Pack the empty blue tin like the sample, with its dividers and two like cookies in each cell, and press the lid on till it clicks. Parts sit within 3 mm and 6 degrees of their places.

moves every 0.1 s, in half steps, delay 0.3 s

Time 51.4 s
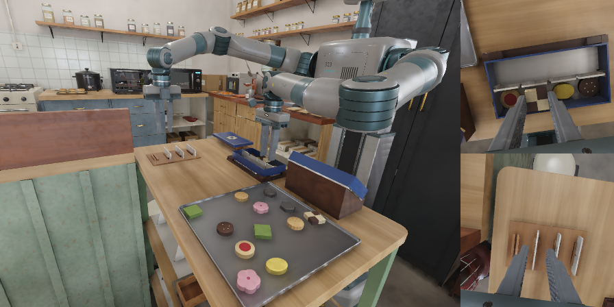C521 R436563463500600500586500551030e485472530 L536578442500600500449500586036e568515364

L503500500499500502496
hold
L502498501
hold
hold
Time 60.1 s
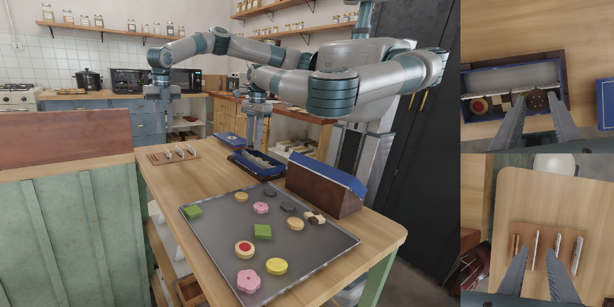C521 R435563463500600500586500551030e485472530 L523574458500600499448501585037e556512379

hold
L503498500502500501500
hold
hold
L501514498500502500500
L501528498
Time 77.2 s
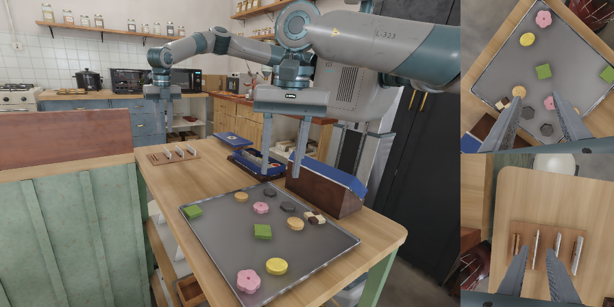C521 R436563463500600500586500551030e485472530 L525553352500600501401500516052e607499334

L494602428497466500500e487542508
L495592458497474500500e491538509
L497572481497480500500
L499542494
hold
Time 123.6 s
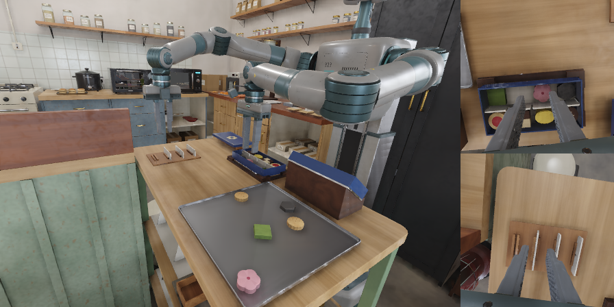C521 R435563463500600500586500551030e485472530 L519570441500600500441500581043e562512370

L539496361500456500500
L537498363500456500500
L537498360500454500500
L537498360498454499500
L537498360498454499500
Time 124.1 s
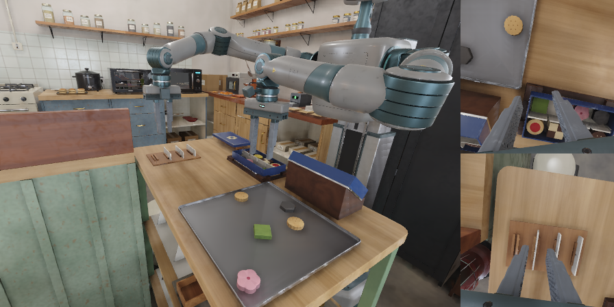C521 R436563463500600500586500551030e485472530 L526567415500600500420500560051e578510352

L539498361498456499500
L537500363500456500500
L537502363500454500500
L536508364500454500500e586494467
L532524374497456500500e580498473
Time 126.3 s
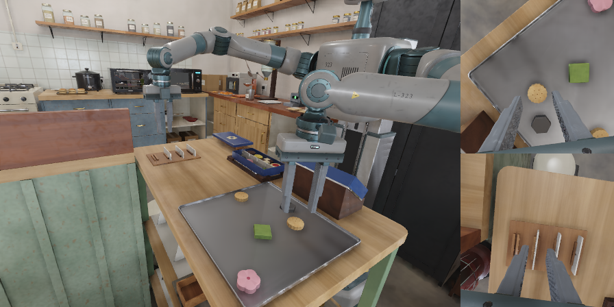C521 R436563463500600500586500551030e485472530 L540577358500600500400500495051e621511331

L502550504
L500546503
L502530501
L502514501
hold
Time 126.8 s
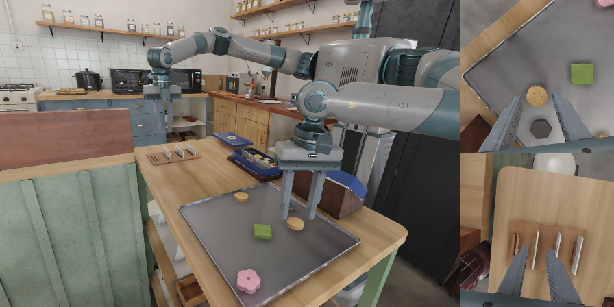C521 R436563463500600500586500551030e485472530 L540582358500600500400500495051e621514331

hold
L502498501499500502485
hold
hold
L500498503
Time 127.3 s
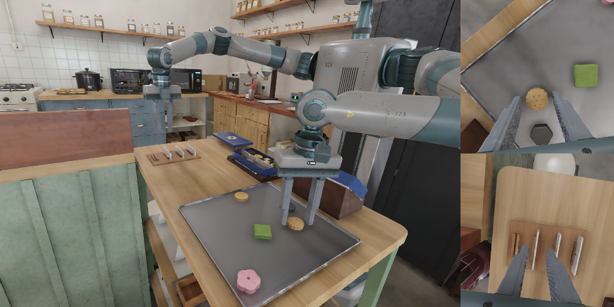C521 R436563463500600500586500551030e485472530 L540585358500600500400500495051e621516331

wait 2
L502484501
L502466504
L499438516500508500500
L494422533500520500500
L489428565498532499500
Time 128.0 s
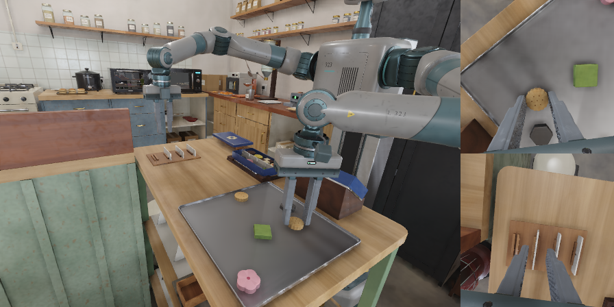C521 R436563463500600500586500551030e485472530 L540585358499600500400499495038e621515331

L482450595498542499500e435480516
L478474619500546497500
L476488629501550498500
L476494632501550498500
L476496632500550500500
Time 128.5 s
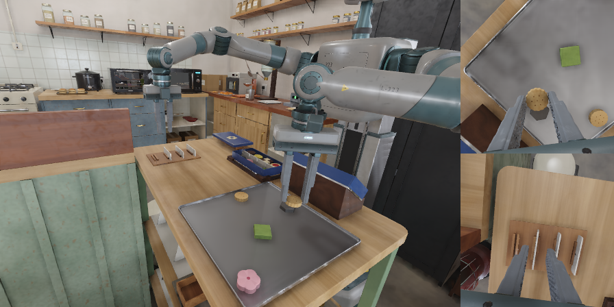C521 R436563463500600500586500551030e485472530 L538573366499600500400499509038e616511332

L478498633500550500500
L476498632500550500500
L476498632500550500500e405504556
L476498632502550501500
L476498632502550501500
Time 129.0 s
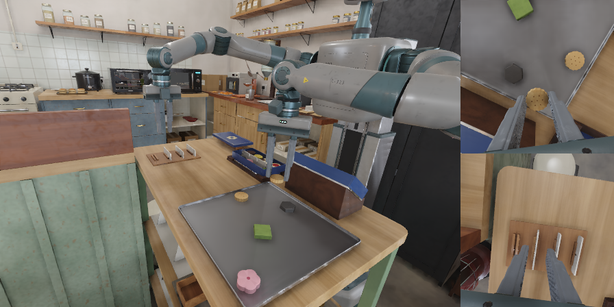C521 R436563463500600500586500551030e485472530 L533572392500600499409500542038e599512339

L477500630500550500500
L478502626500548500500
L479506617500544500500
L484512593502536501500
L491514565502526501500
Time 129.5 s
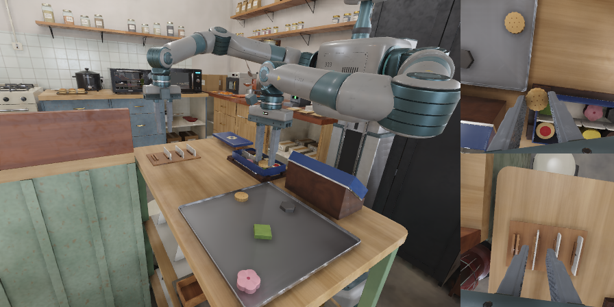C521 R436563463500600500586500551030e485472530 L528572418500600499429500570038e580513351

L498512535502516501500
hold
hold
hold
hold
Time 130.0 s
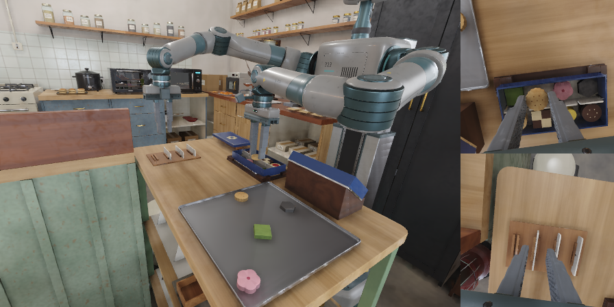C521 R435563463500600500586500551030e485472530 L525574435500600499447500585038e568515363

hold
hold
L502498497
hold
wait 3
L503518500
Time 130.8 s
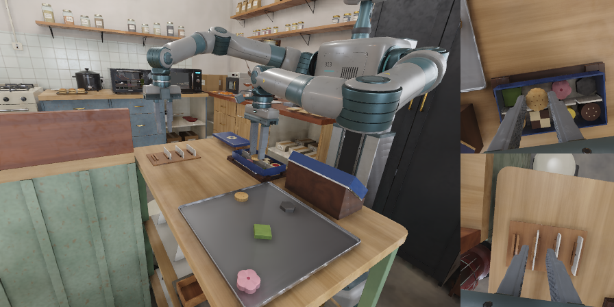C521 R435563463500600500586500551030e485472530 L525575436500600500449500586038e568515363

L503538500
L504548501
L504544501
L503528500
L503514500500500500504
hold
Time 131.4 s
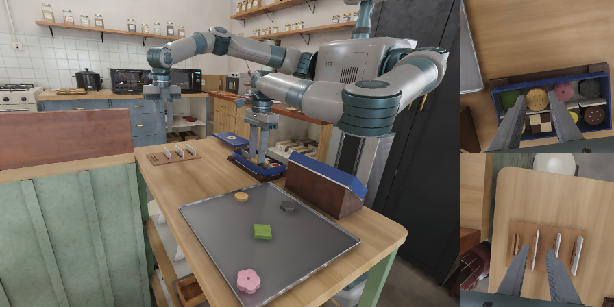C521 R436563463500600500586500551030e485472530 L525579436500600500448500586038e569518363

L502500501500500500497
hold
hold
hold
hold
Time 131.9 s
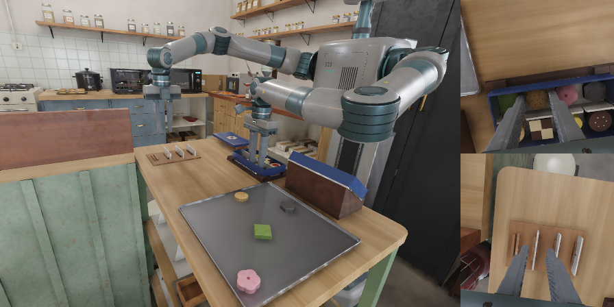C521 R436563463500600500586500551030e485472530 L525583436500600500448500586039e569520364

hold
L503484500
L502468497e495474497
L503436492500496500500
L508414481500492500500
L514414451500486500500
L523434418500480500510
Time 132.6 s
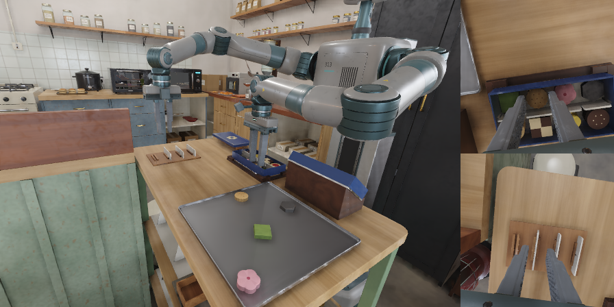C521 R435563463500600500586500551030e485472530 L525580435500600500448500586039e569519364

L531460390500476500500
L535480373500472500500
L535492366500472500500
L536498364500472500500
L535498366500472500500
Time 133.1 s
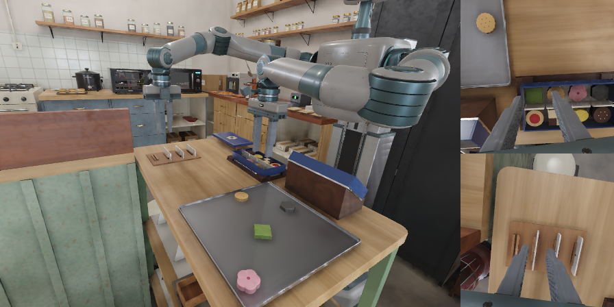C521 R435563463500600500586500551030e485472530 L528567423500600500439500579049e575510355

L535498366498472499500
L536498364498472499500e601488446
L534504368498472499500
L530524384500474500500
L525546408500476500500
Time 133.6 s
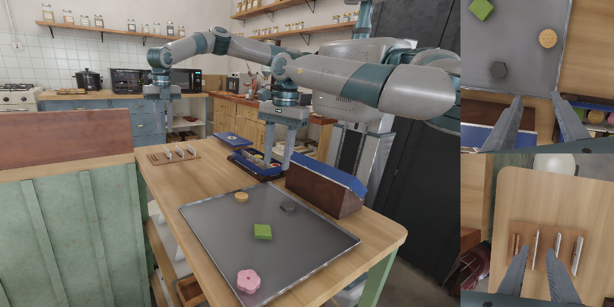C521 R436563463500600500586500551030e485472530 L534567396500600500425500566049e595509340

L517554441500480500500
L509548470497486500500
L505532489
hold
L502504501500498500500
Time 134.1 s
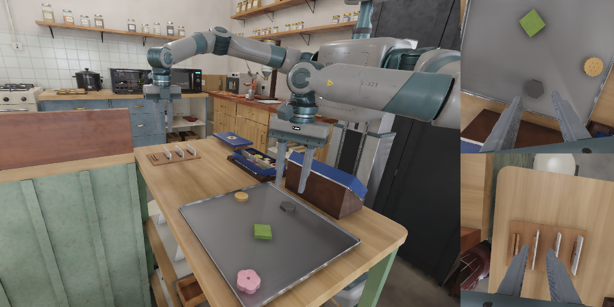C521 R436563463500600500586500551030e485472530 L539573376500600501415500552049e612510333

hold
hold
hold
hold
hold
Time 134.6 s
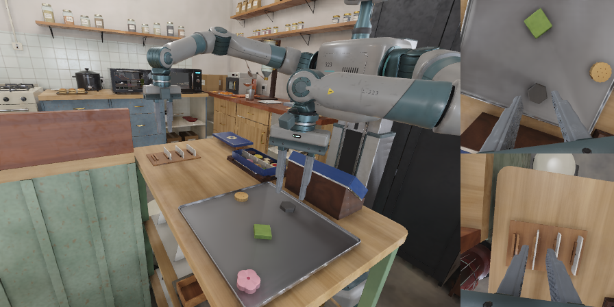C521 R436563463500600500586500551030e485472530 L539576375500600500413500550049e613512333

L502498504
hold
hold
L500498503
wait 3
L502520501
L502542501
L503554502500502500500
L502548501
L502532501
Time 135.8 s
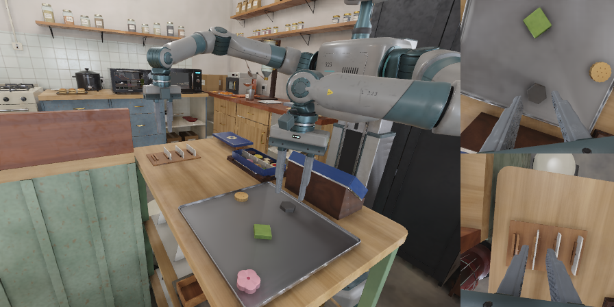C521 R436563463500600500586500551030e485472530 L539577375500600500413500550049e613513333

hold
hold
hold
L502500501500500500485
hold
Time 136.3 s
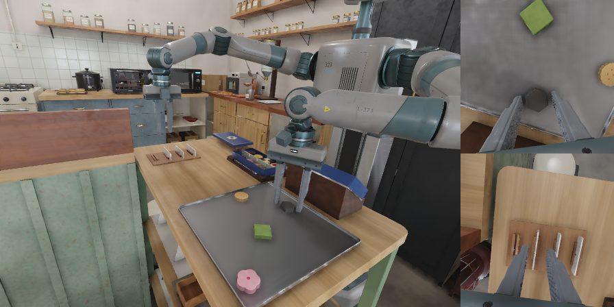C521 R436563463500600500586500551030e485472530 L539586375500600500414500551049e614517334

L502498501
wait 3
L502484501
L502468504
L497442515499504502500e483470500
L490426535499508502500
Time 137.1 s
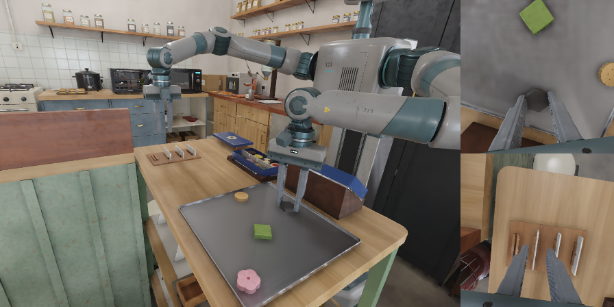C521 R436563463500600500586500551030e485472530 L539586375500600500414500551036e614517334

L477430567500514500500
L470450599500518500500
L462472620500522500500
L460484631500522500500
L458492634500524500500e385502564
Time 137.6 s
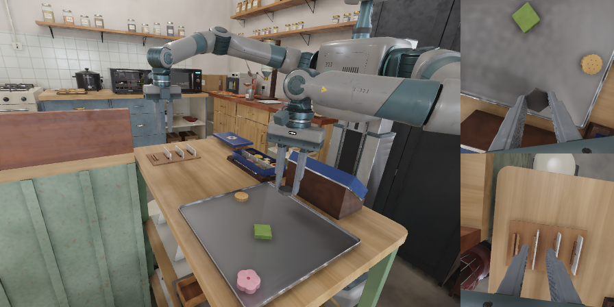C521 R436563463500600500586500551030e485472530 L537575381499600500416500555036e610512334

L458494634500522500500
L458496634500524500500
L459498635500524500500
L459498635500524500500
L458498634502524501500
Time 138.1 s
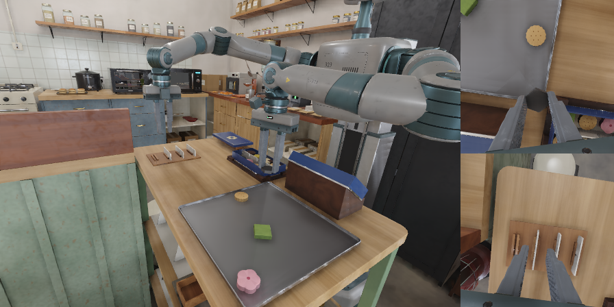C521 R436563463500600500586500551030e485472530 L529572407500600500426500567036e589512344

L458500634502522501500
L458502634502522501500
L461504629500522500500
L464506619500522500500e429502599
L472510593502518501500e449502577
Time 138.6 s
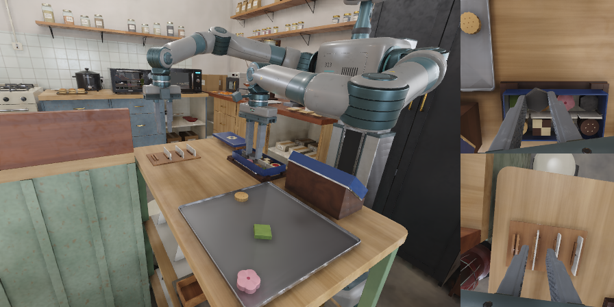C521 R435563463500600500586500551030e485472530 L521572431500600500436500577036e569514362

L481512565502512501500
L490510535
hold
hold
hold
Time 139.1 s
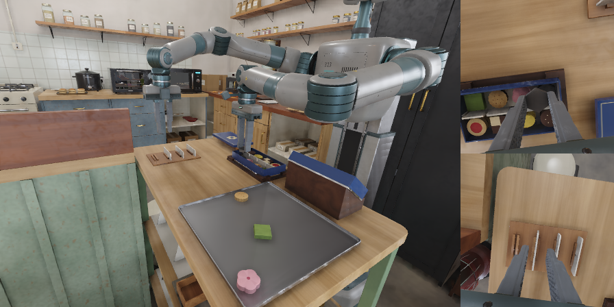C521 R435563463500600500586500551030e485472530 L514574453501600500448501585036e556514379

hold
hold
hold
L505498496
hold
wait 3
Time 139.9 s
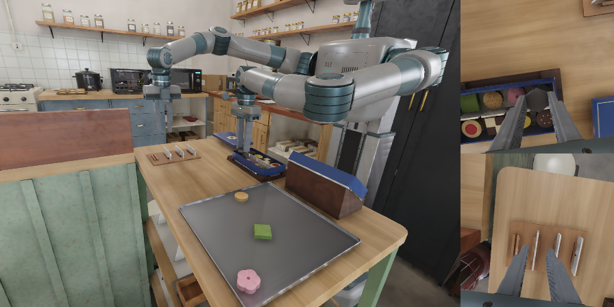C521 R435563463500600500586500551030e485472530 L513575454500600500448500586036e555515381

L502514501499502502500
L502528501
L502536501
L502532501
L502522501
L502510501500500500504
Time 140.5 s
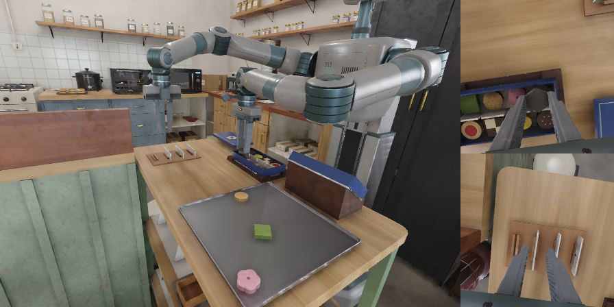C521 R435563463500600500586500551030e485472530 L514577454500600500449500586036e555516381

L503502500
hold
hold
hold
hold
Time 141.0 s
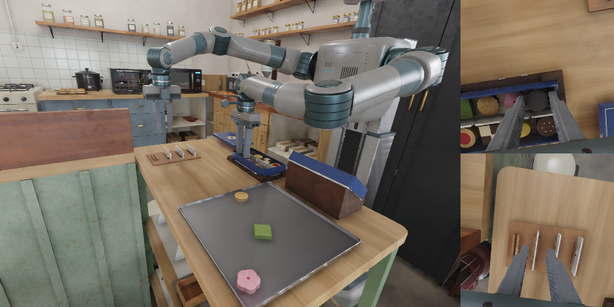C521 R435563463500600500586500551030e485472530 L513581454500600499449501586040e556518381

L503484500
L502466497502502501500
L503438485502504501500
L504420466500508500500
L506424431500514500500
L509444396500518500510
L512468372500520500500
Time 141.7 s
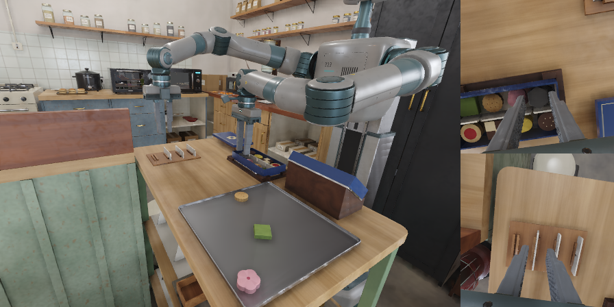C521 R435563463500600500586500551030e485472530 L513576453500600500450500587040e556516381

L511484359500520500500
L510492356500522500500e575486411
L510496356498522499500e576484416
L510496356498522499500
L513498355498520499500
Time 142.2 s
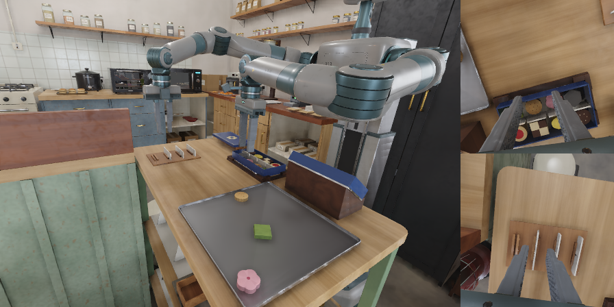C521 R436563463500600500586500551030e485472530 L515567432499600500461500592050e564510366

L511498354500520500500
L511498354500520500500
L511498354500522500500
L510498356498522499500
L510498356497522500500
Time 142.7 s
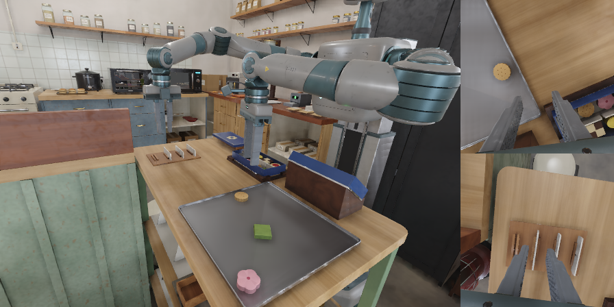C521 R436563463500600500586500551030e485472530 L516567406500600500474500596050e580507350

L510498356497520500500e558490465
L510502356499520502500e556490468
L511508359499520502500e547492474
L511526369499520502500
L510542385497520500500
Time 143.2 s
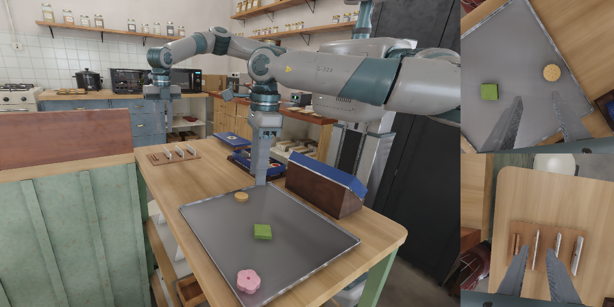C521 R436563463500600500586500551030e485472530 L518567374500600500490500599050e594506341

L507550420497516500500
L504546452498512499500
L504530481
L501514496
L502502501499500502500
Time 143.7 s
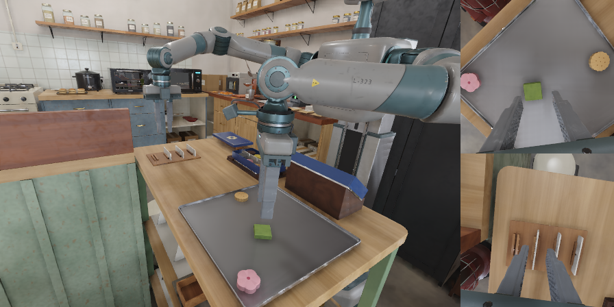C521 R436563463500600500586500551030e485472530 L519574351500600500503500600050e603506336

hold
L502498501
hold
hold
hold
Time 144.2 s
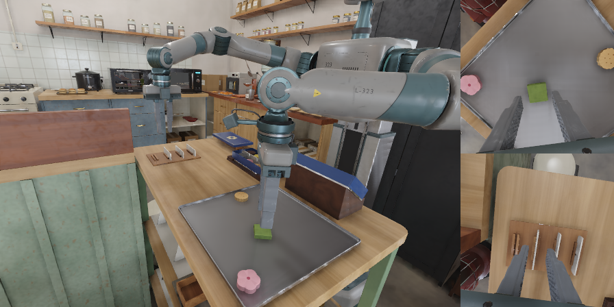C521 R436563463500600500586500551030e485472530 L519576350500600500505500600050e604508336

L500498503
L499498504
hold
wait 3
L502520501
L502540501
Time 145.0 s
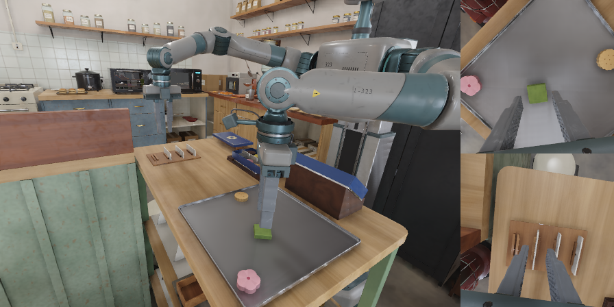C521 R436563463500600500586500551030e485472530 L519577350500600500505500600050e603508336

L502554501
L502548501
L502532501
hold
hold
hold
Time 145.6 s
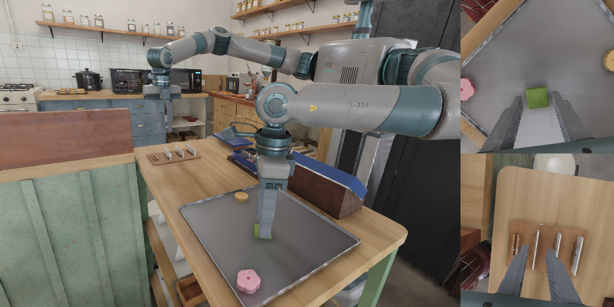C521 R436563463500600500586500551030e485472530 L519583350500600500505500600050e603512337

L502498501500500500485
hold
hold
hold
hold
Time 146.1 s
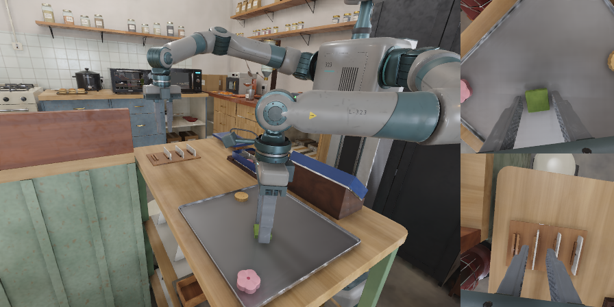C521 R436563463500600500586500551030e485472530 L519586350500600500505500600050e603513337

hold
L502482504
L503464507
L504432522500494500500e495464497
L508414545500488500500e492458497
L513426582500480500500
L516454616500474500500
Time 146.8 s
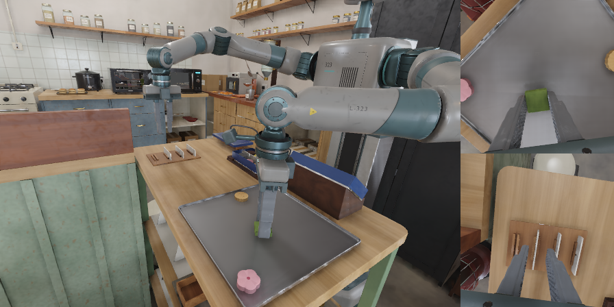C521 R436563463500600500586500551030e485472530 L519583350500600500505500600036e603512337

L520480639500472500500
L519492647500470500500
L522498650501470498500
L521498651501468498500
L524500651501468498500e438514537
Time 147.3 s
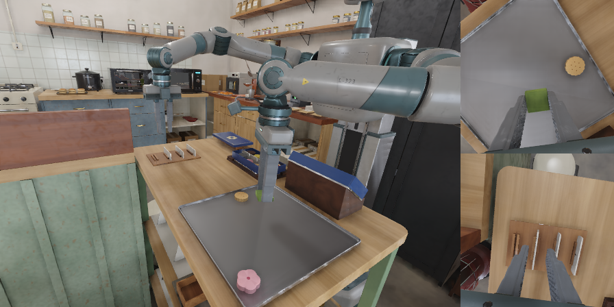C521 R436563463500600500586500551030e485472530 L521572369499600499490500599036e602507337

L523500653501468498500e435516540
L524500651503470500500e431516547
L522498650503470500500e425518555
L522500647503470500500e426520558
L520502636500472500500
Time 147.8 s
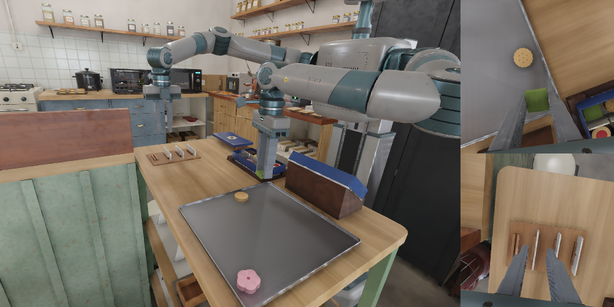C521 R436563463500600500586500551030e485472530 L525572398500600499468501595036e591510343

L516510606500478500500
L513516572500484500500
L509516540503490500500
hold
hold
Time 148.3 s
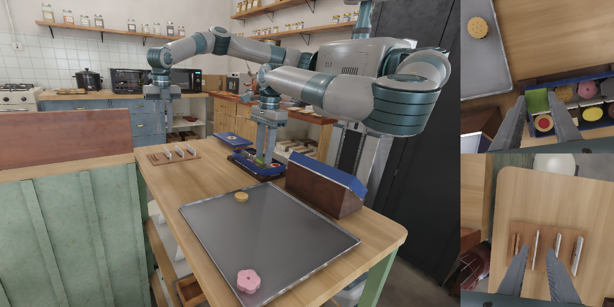C521 R436563463500600500586500551030e485472530 L529573423500600499452501588036e577514354

hold
hold
L502512497
L502526494
L502536494
L503532495
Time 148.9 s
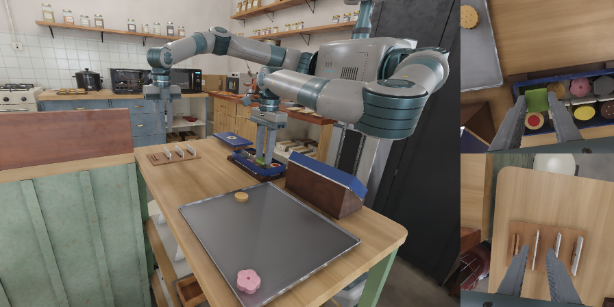C521 R436563463500600500586500551030e485472530 L530575428500600500448500586036e575516357

L504522498
L503510500499500502504
hold
hold
hold
